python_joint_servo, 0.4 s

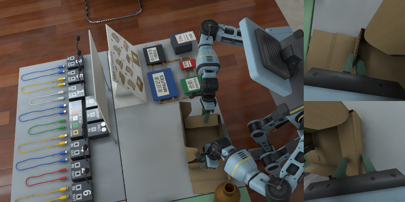R joints 131 33 -104 116 83 -58 88, 482 -48 844, 18 32 -93, -1 -94 -33, 44. L joints 119 45 -97 111 64 -71 64, 561 190 805, 38 -5 -92, -12 -99 0, 10. Torso joints 330. Base. Camera 773 825 2407, -2 -56 -83, -98 18 -10
right.servo_j([2.282, 0.575, -1.821, 2.016, 1.452, -1.015, 1.527])
right.gripper.move(0.044)
left.servo_j([2.071, 0.784, -1.693, 1.934, 1.111, -1.243, 1.121])
left.gripper.move(0.010)
torso.move(0.330)
base.move(0.000, 0.000, 0.000)

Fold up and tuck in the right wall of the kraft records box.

right.servo_j([2.282, 0.573, -1.825, 2.015, 1.452, -1.020, 1.526])
left.servo_j([2.071, 0.784, -1.692, 1.934, 1.110, -1.243, 1.121])
left.gripper.move(0.008)
